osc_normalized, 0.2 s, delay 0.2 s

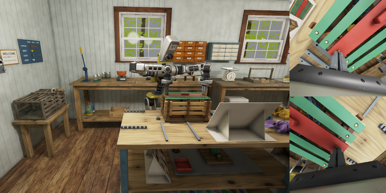R 418 -180 1048, 0 0 -100, 47 -88 0, 3. L 536 129 1049, 0 -1 -100, -98 -21 0, 3. Base. Camera 1565 -887 1403, -88 38 -28, 40 92 1

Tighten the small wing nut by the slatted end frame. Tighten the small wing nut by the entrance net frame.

[0.000, -0.002, 0.001, -0.001, -0.004, -0.687, 1.00, 0.000, 0.005, -0.001, 0.001, 0.003, -0.679, 0.99, 0.000, 0.000, 0.000]
